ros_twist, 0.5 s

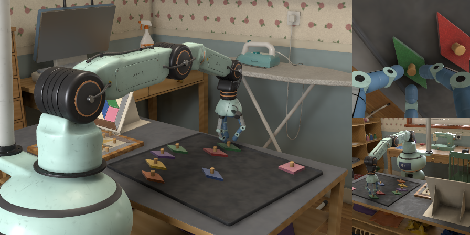R 706 70 831, 5 1 -100, -43 90 -1, 25, tips 0 -20 146, 18 11 147, -18 10 147. Base. Camera -623 -858 1413, 71 63 -30, 66 -75 -2

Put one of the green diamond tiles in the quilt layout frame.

twist: {linear: {x: 0.000, y: -0.001, z: -0.035}, angular: {x: 0.00, y: 0.00, z: 0.00}}
gripper: {position: 0.013}
thumb: {thumb_x: 0.000, thumb_y: 0.014, thumb_z: 0.000}
index: {index_x: -0.014, index_y: -0.009, index_z: 0.000}
middle: {middle_x: 0.011, middle_y: -0.008, middle_z: 0.000}
cmd_vel: {linear: {x: 0.000, y: 0.000}, angular: {z: 0.000}}
